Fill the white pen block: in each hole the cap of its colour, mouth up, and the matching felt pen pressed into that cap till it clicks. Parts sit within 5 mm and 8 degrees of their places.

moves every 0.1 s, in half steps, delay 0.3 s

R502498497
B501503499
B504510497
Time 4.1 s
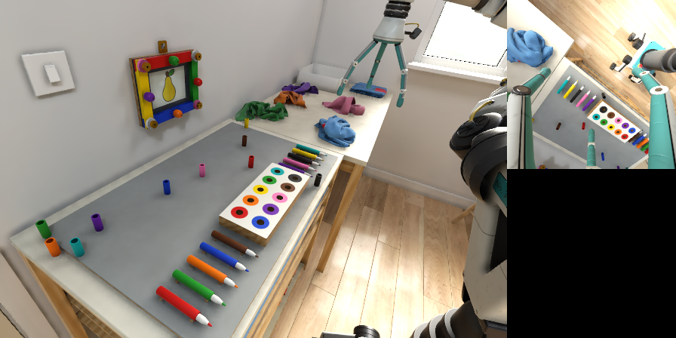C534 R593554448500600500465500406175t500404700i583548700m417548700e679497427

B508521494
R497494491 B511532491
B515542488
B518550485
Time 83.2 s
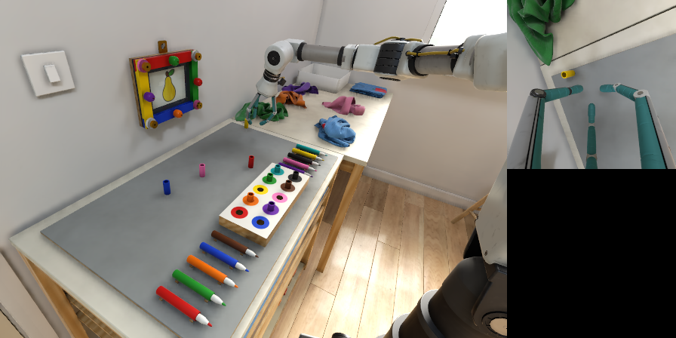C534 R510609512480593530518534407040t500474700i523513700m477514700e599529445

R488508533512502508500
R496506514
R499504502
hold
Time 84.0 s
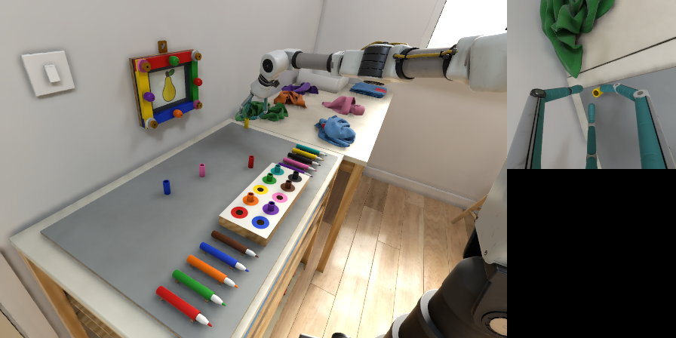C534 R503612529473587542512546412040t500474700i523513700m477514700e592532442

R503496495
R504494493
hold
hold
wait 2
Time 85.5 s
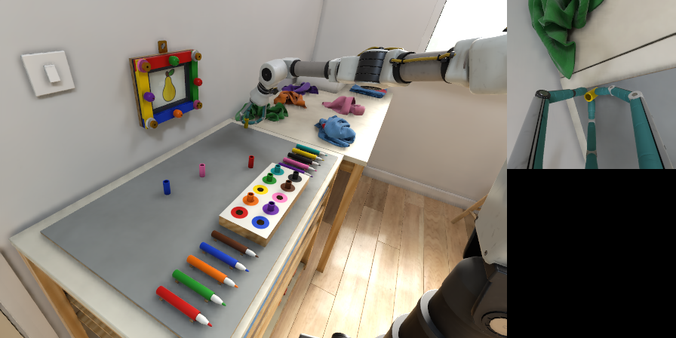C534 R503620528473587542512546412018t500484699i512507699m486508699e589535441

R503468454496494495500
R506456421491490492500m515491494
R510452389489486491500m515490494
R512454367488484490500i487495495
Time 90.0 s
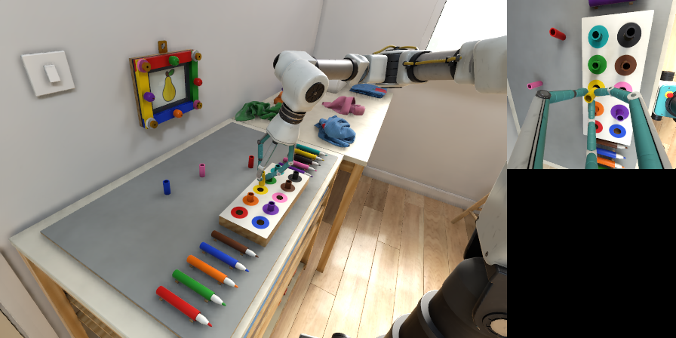C534 R516607404479597515549524416014t500486697i510506698m488508698e604534444

R502532497
R500536496
R499530497
R501522498
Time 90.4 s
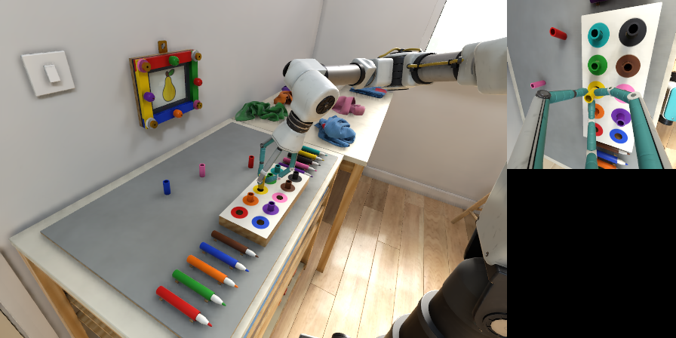C534 R517611404470594518547531418014t500486697i510506698m488508698e609536444

hold
hold
hold
Rt499507498i488496495m518490492
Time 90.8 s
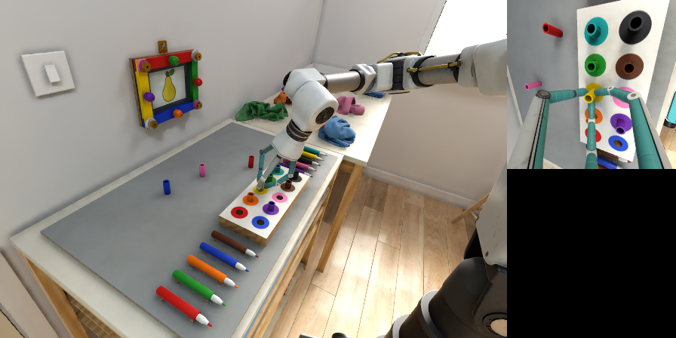C534 R517616404469593518547531418014t500486697i510506698m488508698e610538444

hold
hold
Rt500503499i494498498m509495497
R499496497t500501500i499500500m499500500
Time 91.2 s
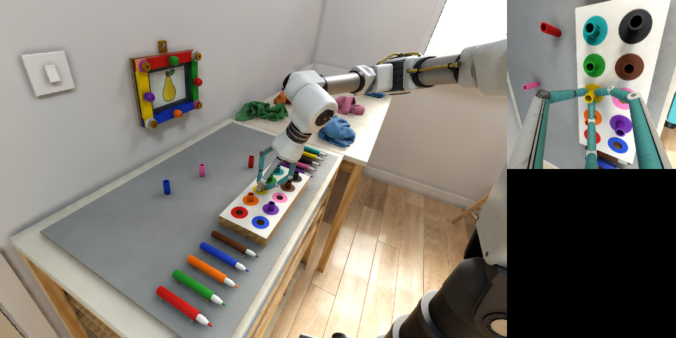C534 R517617404469593518547531418014t500485698i510506698m488508698e610538444

R499494497t500499500i500501500
R499492497t500498500i501501500m499501500
R500492496t500498500i502501500m499501500
R501488498t500497500i502501500m498501500
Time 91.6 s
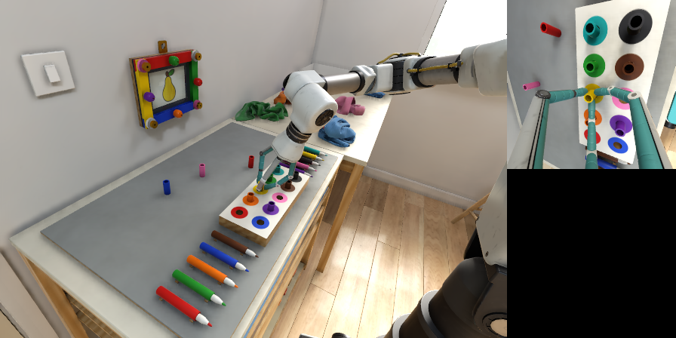C534 R517616404469593518547531418016t500485698i511507698m486508698e610538444

R497476505498502496500t500493501i509505501m493503501
R489464514495502490500t500493501i509505501m493503501
R468454527490504479500t500494501i508504501m494503501e462476504
R447452537485504471500e436476499
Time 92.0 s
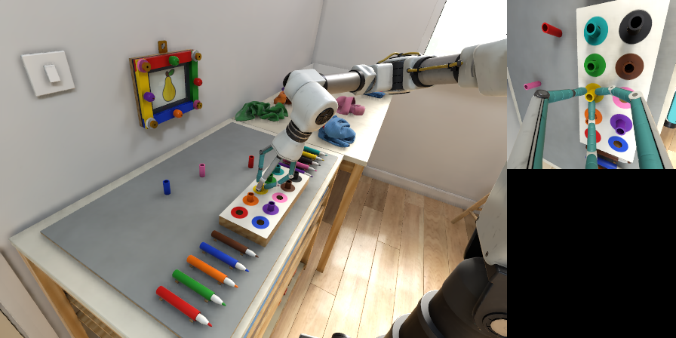C534 R517615404469593518547531418022t500482698i513508698m484510699e610537444

R423460545482504469500
R409470546482502469500
R399484546483502475500
R391492546487502480500
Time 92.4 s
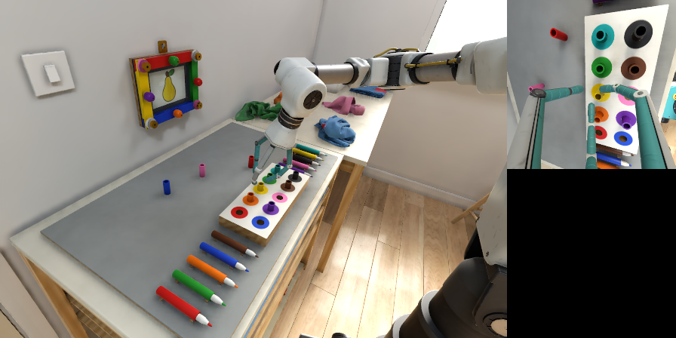C534 R512609409480597513549521415038t500475699i522513699m478513700e601534444

R389502547491502485500
R387508546493500488500
R390514545495500492500
R394518543496500495500
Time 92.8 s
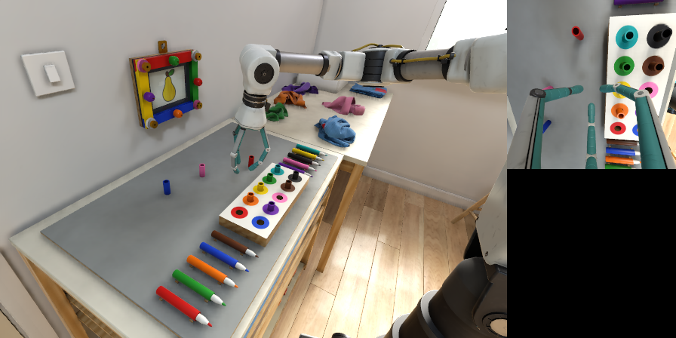C534 R497607416495600504550506413038t500474699i522513699m478513700e583534439

R406522539
R419522533500500500500
R442520524
R461514515
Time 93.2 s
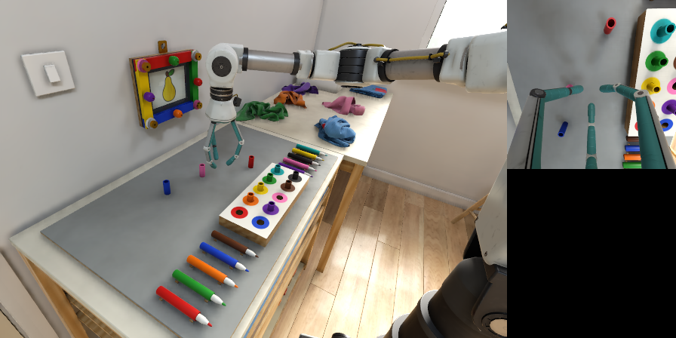C534 R479610423500600500550500413038t500474699i522513699m478513700e566533430

R480512509
R492510502
hold
hold
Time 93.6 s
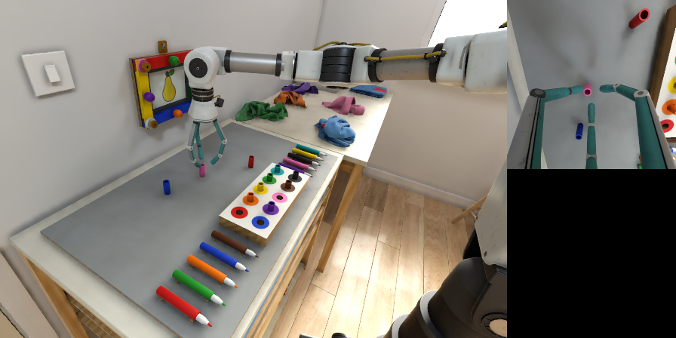C534 R469613427501600500550499413038t500474699i522513699m478513700e558533424

R501498498
hold
hold
R501510498t500504500i496498500m505497500
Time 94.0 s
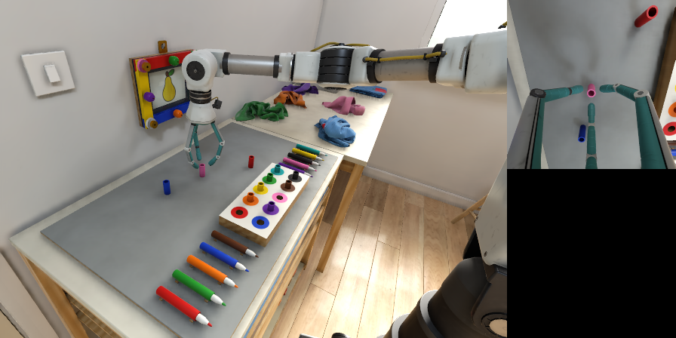C534 R468615428500600500550500413038t500474699i522513699m478513700e558533424

R499522497t500510500i491495500m510494500
R500526496t500511500i490494500
R499522497t500503500i495497499m505497499
R502512497t500500501i499500500m502499500
R502506497t500501500i498499500m503499499
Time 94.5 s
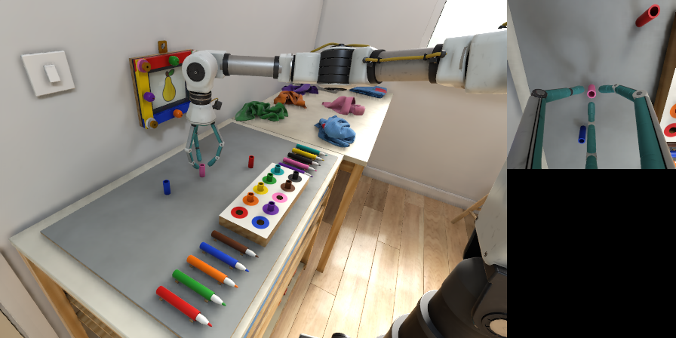C534 R468617428500600500550500413024t500481699i516510699m484509700e558534423

Rt500508498i491495498m509495497
R502494497t500513495i485491494m515491494
R514480490t500513495i484490493m516490493
R529462481
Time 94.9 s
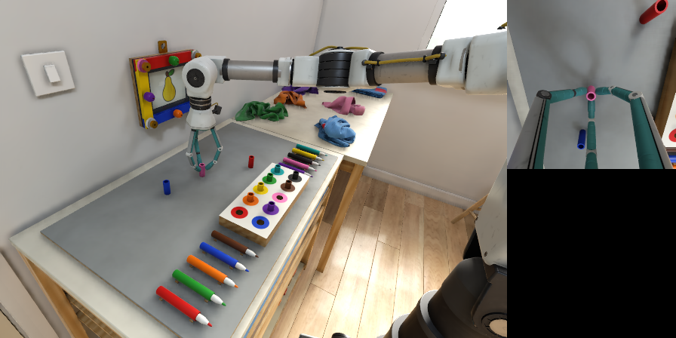C534 R468619428500600500550500413017t500484699i513508699m488507699e557535423

R556448469m516491493
R580442457500498500500
R601442447
R614446438498498499500
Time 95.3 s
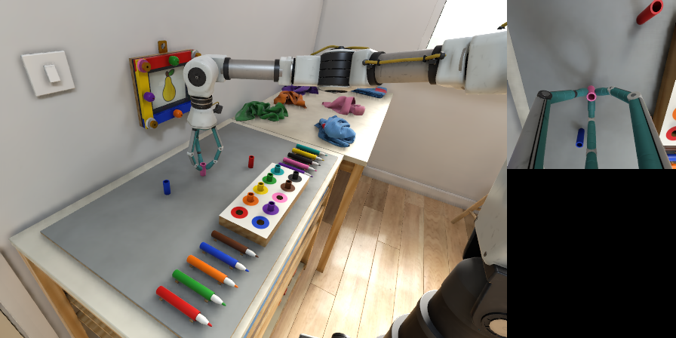C534 R471616426500600500550500413013t500486698i511507699m489506699e562534426

R619450434
R623456432
R624462433
R627468432
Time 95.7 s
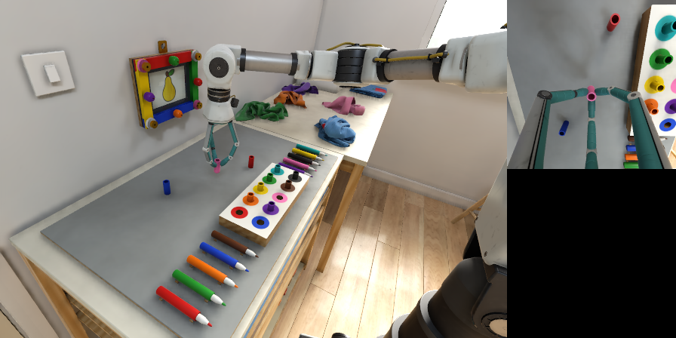C534 R486608419499600501551501414013t500486698i511507699m490506698e576533436

R627474432
R626480434
R618492439
R607504445
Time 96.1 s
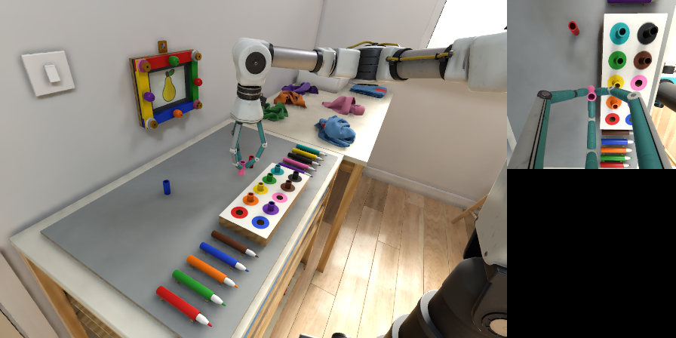C534 R503603410499600500551501414013t500486698i511507699m490506698e587533441

R582512458t500511497i484491493
R557518470
R530520484
R515520491
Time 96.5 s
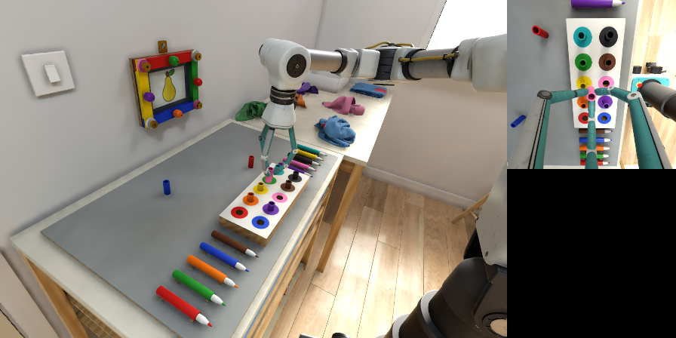C534 R525601399499600500551501414013t500486698i511507699m490506698e602533444

R505518496
R502512497
R499508497
hold
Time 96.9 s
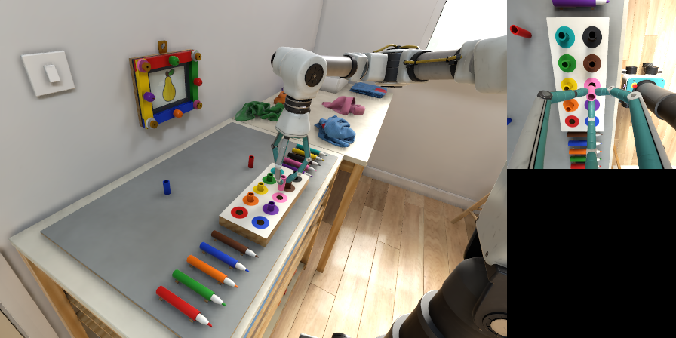C534 R530604397500600500551500414013t500486699i511507699m489506698e605534444

R499500497
hold
hold
R499510494501500498500
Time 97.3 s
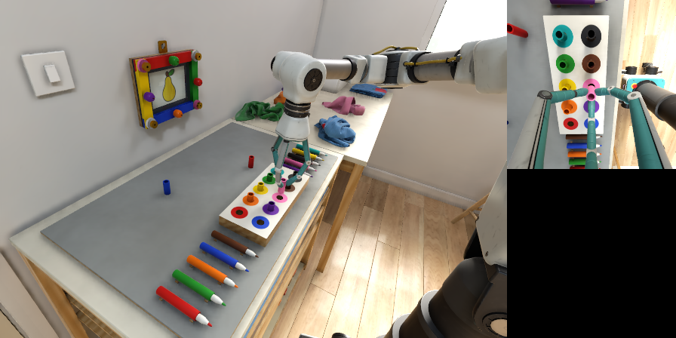C534 R530606397500600500551500414013t500486699i511507699m489506698e605534444

R497524493
R497534493
R499536494503500499500
R502536497
R502536497e504506498
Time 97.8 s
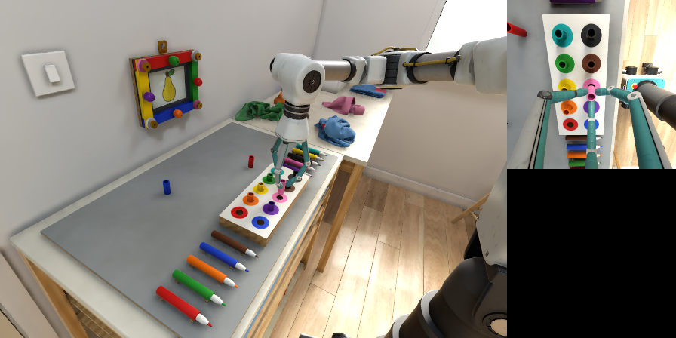C534 R530608396501600500551500414013t500486699i511507699m489506698e604536444

R501530498
R499522497
hold
hold
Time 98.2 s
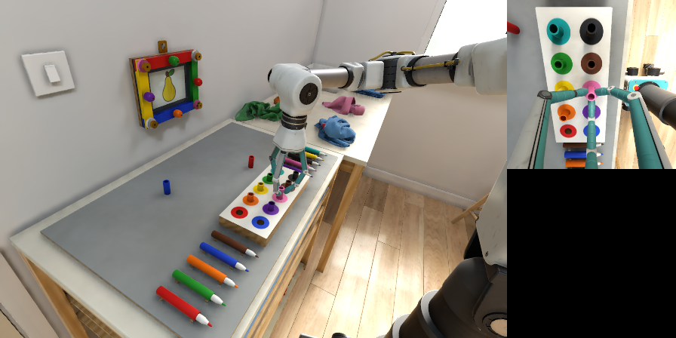C534 R530615396501600501551500414013t500486699i511507699m489506698e603537443

hold
Rt500508497i488493495m512493495
R501496498t500503499i496498499m504498499
Rt500499500i501500500m499500500
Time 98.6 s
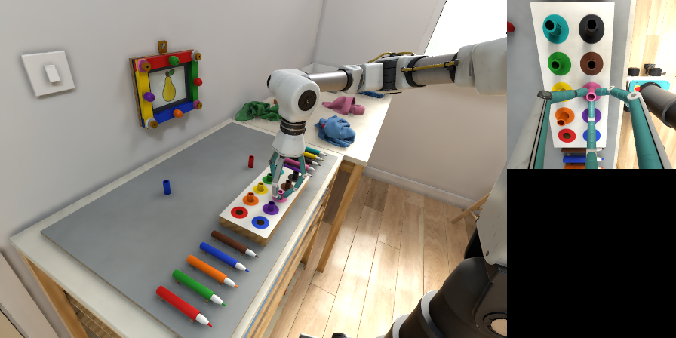C534 R530616396501600501551500414014t500485699i512507699m489506699e603538443

R501494498t500499500i501501500m499501500
R499494497t500498500i501501500m499501500
R498490499t500498500i502501500m498501500
R495478508t500494500i505503500m494503500
R488464526t500491500i509505500m491505500
R477456554m492505501
R464458581t500496501
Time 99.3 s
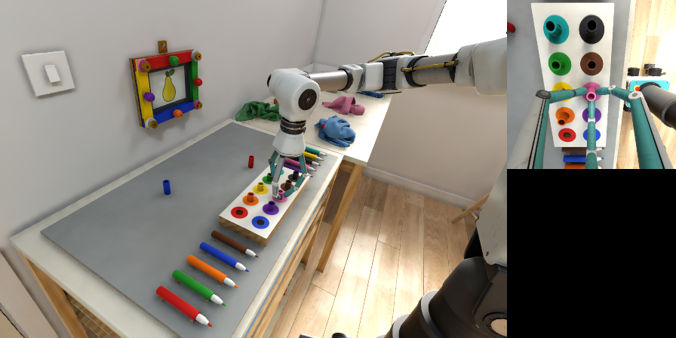C534 R529616396501600501551500414019t500483699i514509699m487508699e603537443

R455468602
R452478614
R452490619m499500500
R453498620
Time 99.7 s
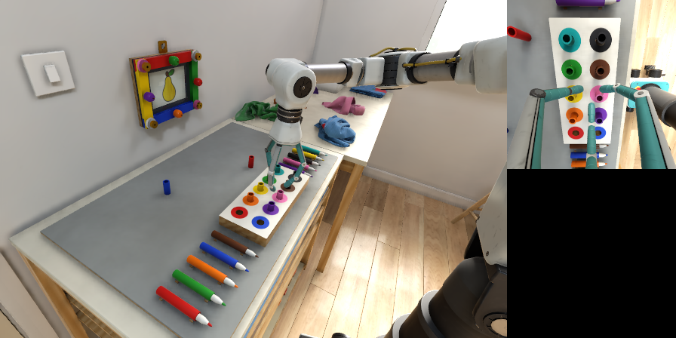C534 R525610405501600501551500414038t500474699i522513699m478513700e604534444

R453506620499500502500
R454512618
R458518609
R464520596
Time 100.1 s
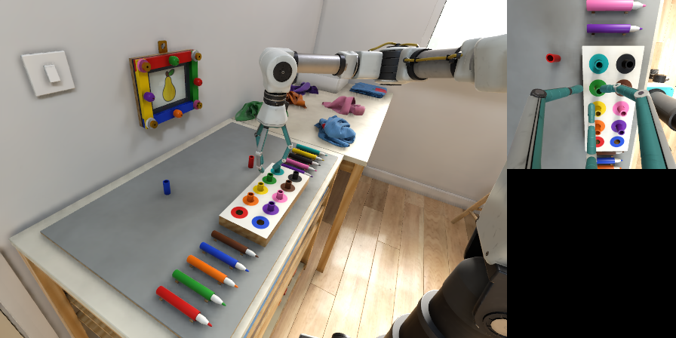C534 R517609424501600500551500414039t500474700i522513699m477513700e603532445

R473520571
R483516548
R494512524
R496510509
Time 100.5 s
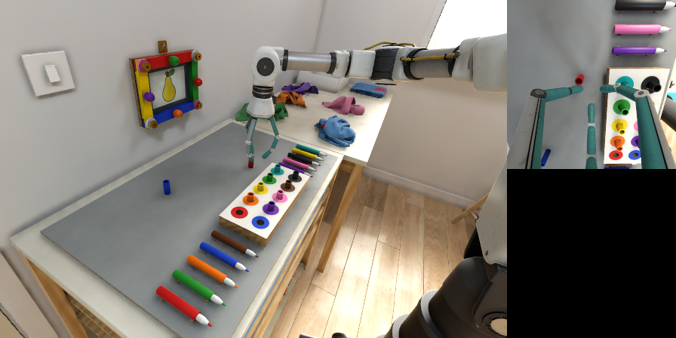C534 R511612442501600499551499414039t500474700i522513699m477513700e598532444

hold
hold
hold
hold
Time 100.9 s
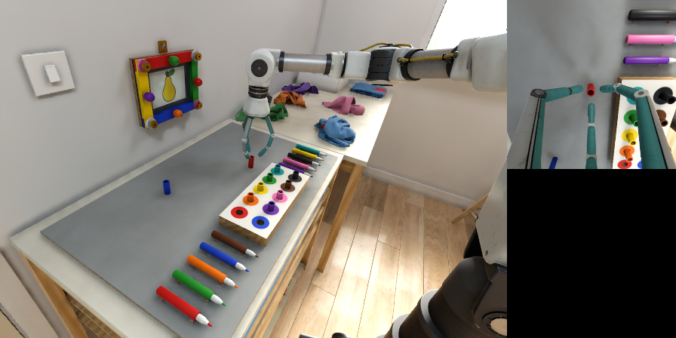C534 R509614447501600500551500414039t500474700i522513699m477513700e597533443

R501512498t500503500i499499501m503499500
R501522498t500509500i494496501m508496500
R501528498t500511500i490494501m510494500
R499520497t500503499i496498499m504498499
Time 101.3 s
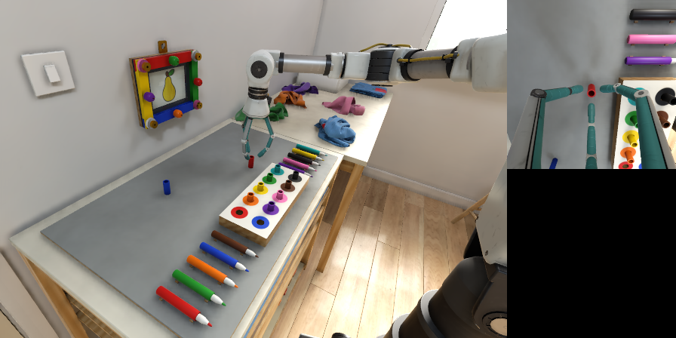C534 R509615447500600500551500414038t500475700i522513699m478513700e597533443

R499512497t500508498i490494497m510494497
Rt500501499i498499499m501499499
Rt500507499i492495498m507496498
R502496494t500510497i487492496m512493496
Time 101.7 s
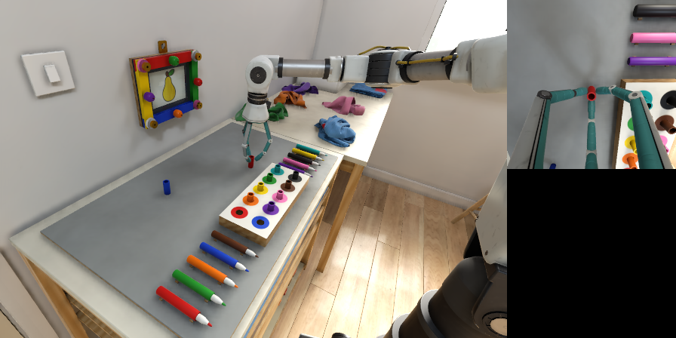C534 R509619447501600500551500414019t500484699i514508699m487508699e597535443

R499486480t500513496i483490494m517490494
R494472458m516491494
R487460427
R484454399
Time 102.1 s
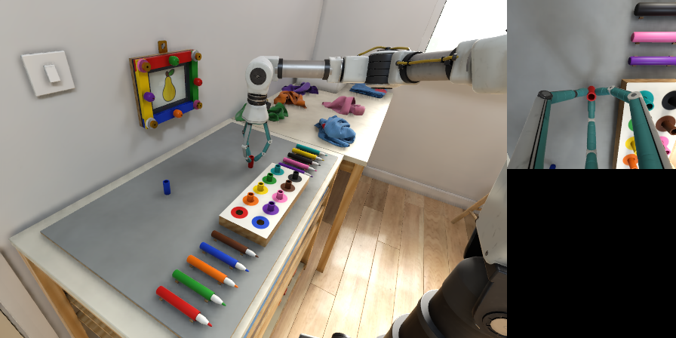C534 R509619446501600500551500414013t500487699i511507699m489506698e597535443

R482456381
R481458371
R482462367498498499500
R483464365e457498489
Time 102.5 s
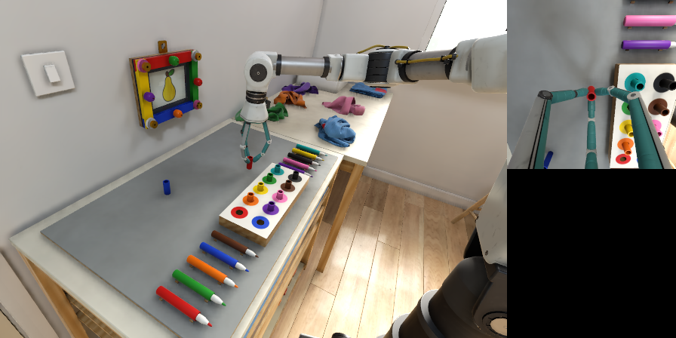C534 R506613433500600500551500414013t500487699i511507699m489506698e595534442

R484468363
R484470363500498500500
R487472363
R488476364500498500500
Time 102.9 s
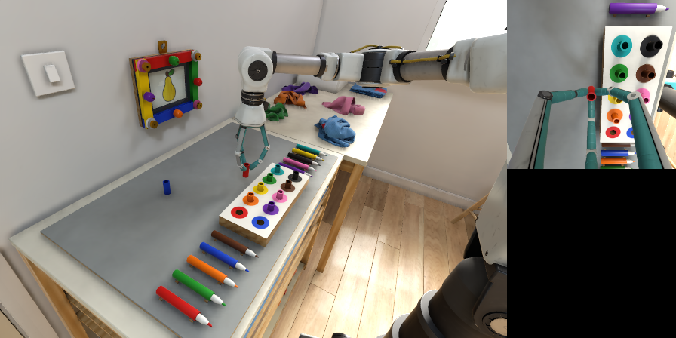C534 R504608415500600500551500414013t500487699i511507699m489506698e590534441

R490480372
R493486386500498500500
R498492411
R503498437498498499500
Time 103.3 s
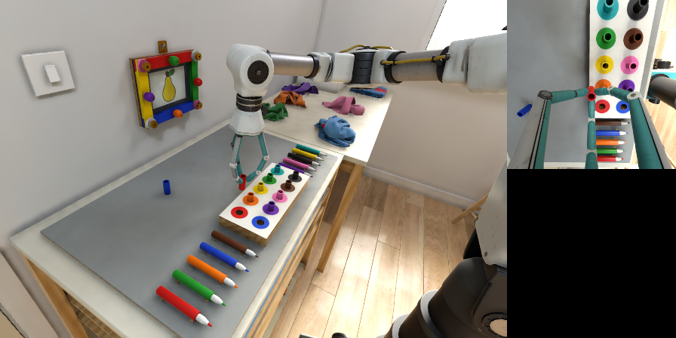C534 R501604391500600500552500415013t500487699i511507699m489507698e577535436

R502506463
R502512482
R502516494
R502514497
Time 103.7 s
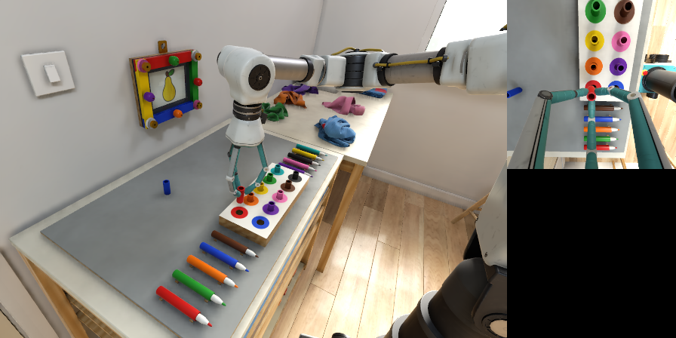C534 R501603379501600500553500415013t500487699i511507699m489507698e572537432

hold
R501504498502500501500
R499500497
hold
